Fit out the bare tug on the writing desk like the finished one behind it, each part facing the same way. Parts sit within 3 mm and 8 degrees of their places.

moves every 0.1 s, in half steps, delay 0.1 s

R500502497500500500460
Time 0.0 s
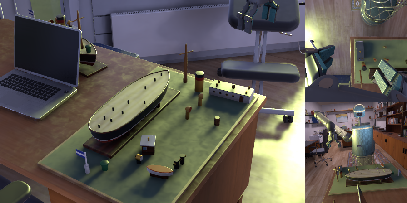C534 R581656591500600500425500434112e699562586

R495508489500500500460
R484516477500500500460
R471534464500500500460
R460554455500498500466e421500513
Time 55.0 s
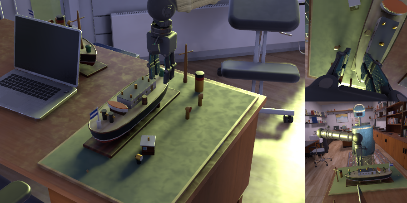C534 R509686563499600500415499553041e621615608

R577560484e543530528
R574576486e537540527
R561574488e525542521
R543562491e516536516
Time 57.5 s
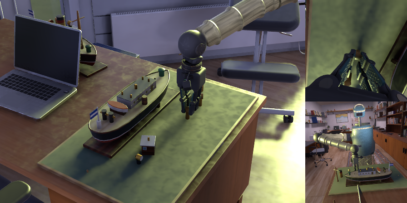C534 R527714560500600500414500551015e631628615

hold
R502482499
R498462497502496499500e495490496
R480446492502480499500e481488491
R457442489500464500500e463488483
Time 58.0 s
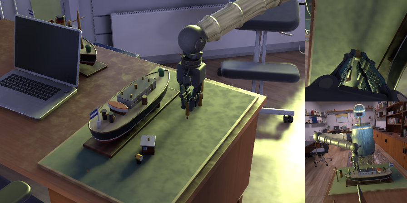C534 R526709560500600500413500549015e631626615

R437436484500448500500e448490476
R427432481500436500500e437496471
R424432481500432500500e431494466
R422436480501432502500e431494463
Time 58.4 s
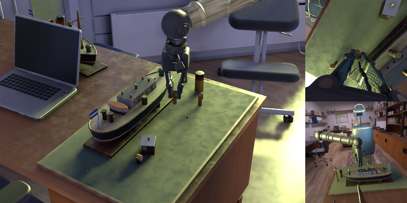C534 R512695557501600500400501510015e622622610

R422440480501430502500e430502462
R424448481500430500500e429508460
R424462481500430500500e431512459
R422474480501430502500e428516455
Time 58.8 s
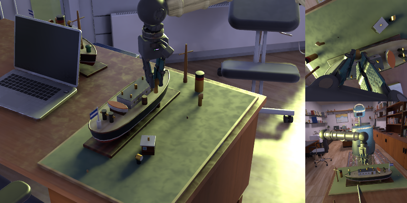C534 R493681553501600499412500453015e605620600

R424486481501432502500e430522454
R430496482501438502500e437526457
R448508486501452502500e444528464
R466516490501468502500
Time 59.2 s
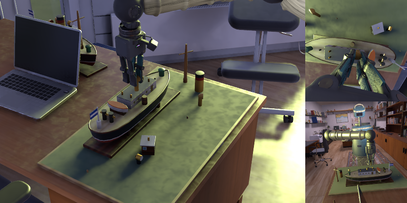C534 R478680549501600500441500419015e592623591

R485512496501484502500
R496506498
hold
hold
hold
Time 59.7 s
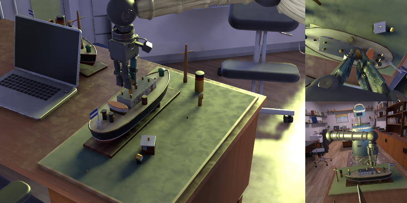C534 R476681549500600500447500415015e590624590

R503504500
R503506500
R502508499500498500500
R502510499
R502512499500500500500
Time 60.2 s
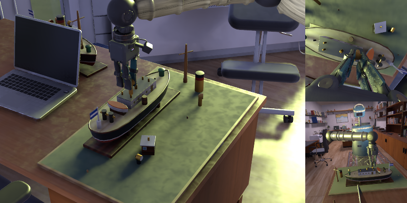C534 R476683549500600500448500415015e590624590

R502512499
R502512499
R502512499
R502510499
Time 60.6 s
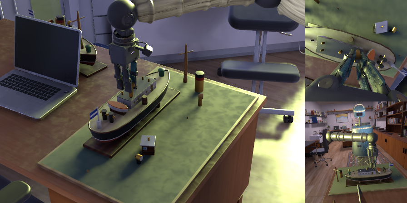C534 R476685549500600500447500415015e590625590

R502510499e492522499
hold
hold
R502502499
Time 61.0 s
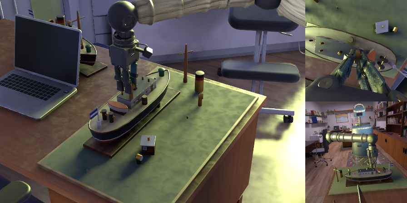C534 R476686549500600500447500415015e590626590

hold
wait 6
R502500499500500500516
hold
hold
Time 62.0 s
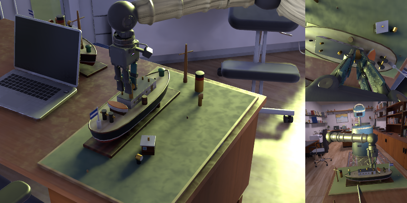C534 R476686549500600500447500415019e590626590

hold
hold
R500490497
R500472497
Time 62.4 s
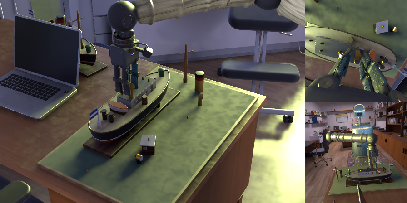C534 R476686549500600500447500415031e590626590

R504448495e494488492
R507428493500498500500e495478489
R512432479500492500500e497476490
R521448458500484500533e496482491
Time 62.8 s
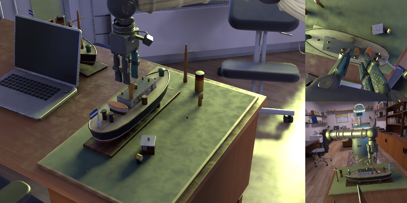C534 R477672547500600500449500414031e591619589

R532472435500474500500e496494495
R540490419500466500500e496502498
R541506421500468500500e494510499
R534518431499472498500e490516497
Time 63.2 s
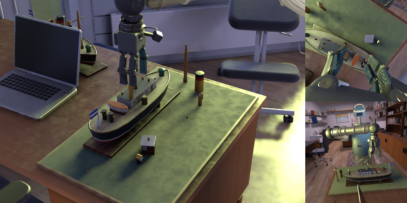C534 R484668534499600500467500406064e592617589

R526540447499478498500e490526500
R522566455500482500500e488542504
R521584460500484500500e487554507
R521592460499484498500e486558505
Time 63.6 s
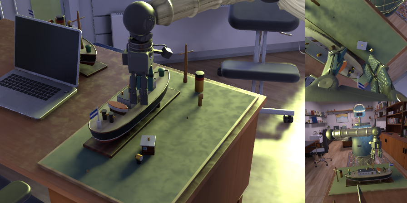C534 R490681522500600501484500401064e590622589

R517594468499486498500e485560503
R511598477500492500500e488560504
R508586487500496500500e490554503
R505564494e495542504
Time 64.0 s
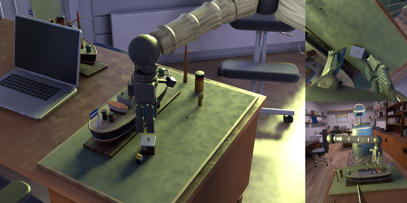C534 R492701517500600500491500400064e588633590

R500538497e497530502
R500516497
hold
hold
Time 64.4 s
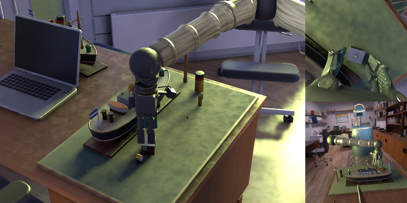C534 R492706517500600500491500400064e587635590

R502502499
R500514500500498500500
R500528500
R502536499e497534502
R502538499
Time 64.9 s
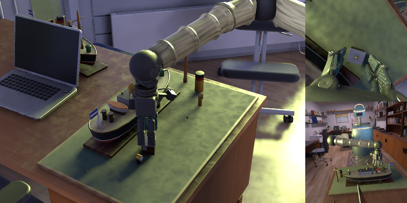C534 R492709517500600500492500400064e587636590

R502532499
R502520499
R502510499
hold
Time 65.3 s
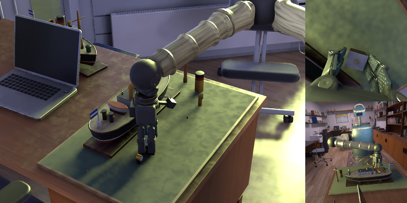C534 R492715517500600500492500400064e587640590

hold
R502500499501500502460
R502500499501500502460
R500500497500500500460
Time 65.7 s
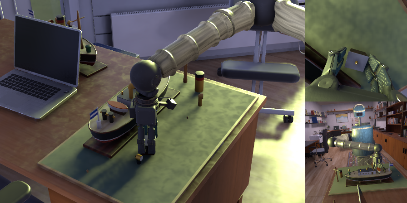C534 R493716517500600500492500400056e587640590

R500500497500500500460
R502500499500500500490
R502500499500500500490
R502502499500500500490
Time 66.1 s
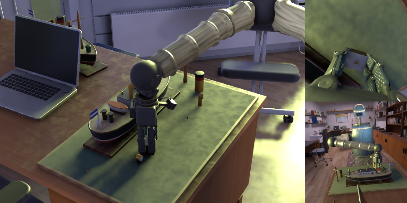C534 R492716517500600500492500400048e587640590

hold
hold
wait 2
R502482499e501504502
R501458502500502500500e505492504
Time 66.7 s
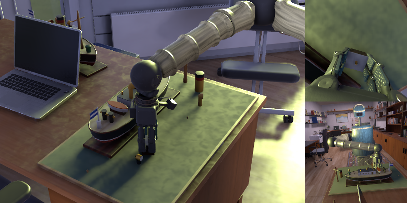C534 R492716517500600500492500400048e587640590

R501434514500516500500e508476504
R499418526500530500500e516464508
R500408537500540500500e519458509
R502406543500546500500e523458511
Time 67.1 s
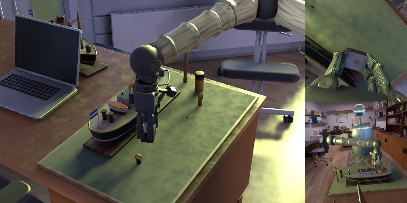C534 R492703520500600500481500402048e589634591

R501410549500554500500e524456510
R499414553500558500500e523458508
R499418557500562500500e522460506
R499424557500562500500e521462505
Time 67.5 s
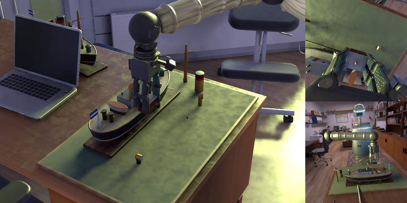C534 R492681532500600500440500420048e597619594

R500446554500558500500e519474506
R499472550501556502500e515488507
R500492554501560502500e514496509
R501498559500564500500e513500511
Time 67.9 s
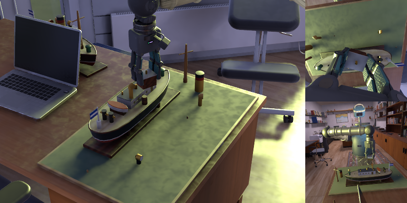C534 R491671543500600500414500449048e601614595

R500500562500566500500e511500509
R499504560501564502500e509504509
R498514558503564500500e509510509
R499526557500562500500e504516509
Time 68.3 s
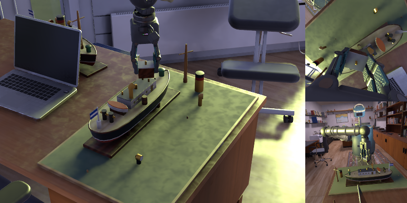C534 R491671556500600500400500495048e605612598

R499536557500560500500e503522510
R501540556501560502500e503522510
R500540542501546502500e499526508
R500534524501530502500
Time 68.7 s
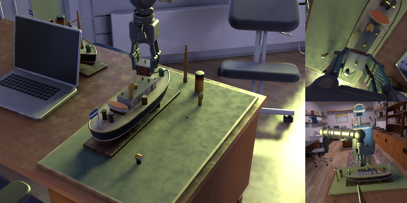C534 R491678569500600500409500540048e608614600

R500520510
R501506502500504500500
hold
hold
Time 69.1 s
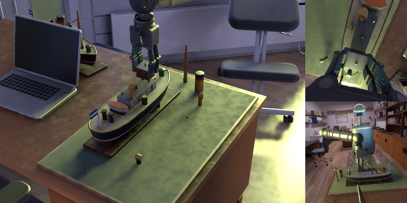C534 R490683573500600500415500553048e609616601

hold
R502502499
R502504499
R502508499
R502510499
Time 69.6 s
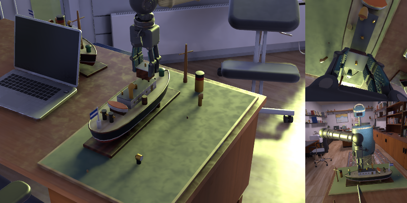C534 R490683573500600500415500553048e609616601

R502510499
R502510499
R500512497
R500512497
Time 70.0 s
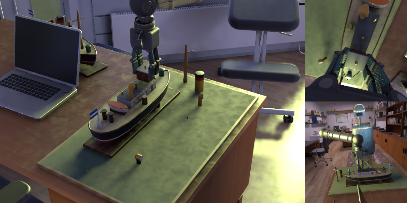C534 R490686573500600500415500553048e609616601

R502512499e487522499
R502510499e490520500
Re490518500
hold
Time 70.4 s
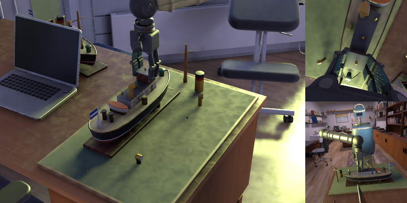C534 R490687573500600500415500553048e608618601

hold
hold
R502500499
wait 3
R500502497500500500516
hold
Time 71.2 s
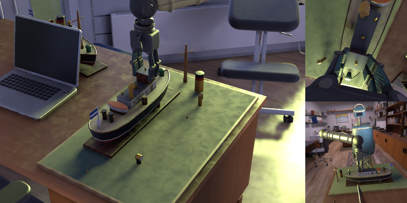C534 R490687573500600500415500553050e608618602

hold
R502500499
R502492499
R503474498
